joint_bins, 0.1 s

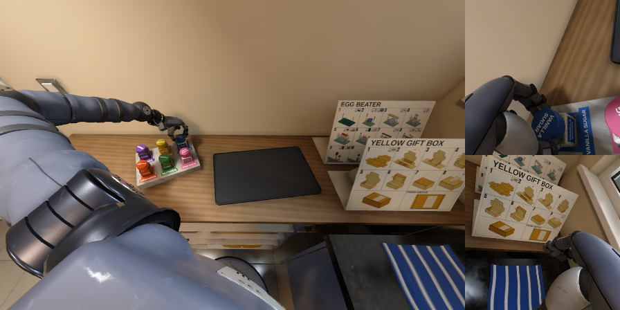R joints 58 105 -32 132 -86 73 -146, 379 -381 369, 0 0 -100, 100 0 0, 96, tips 15 -12 123, 21 106 124, 4 106 125, -13 107 122, -28 104 102. L joints 9 98 -43 91 -58 22 146, 437 568 97, 0 0 -100, -99 15 0, 37, tips 18 -20 124, 24 -72 126, 5 -72 125, -10 -40 60, -21 -40 54. Torso joints 838. Base. Head 34 50. Camera 114 42 634, 53 35 -77, 55 -83 0

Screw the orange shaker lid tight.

128 129 127 128 128 127 128 255 128 128 128 128 128 128 128 128 128 128 128 128 128 128 128 132 126 127 124 135 135 113 59 128 126 127 128 129 128 128 128 128 128 128 127 128 128 128 128 128 128 128 128 128
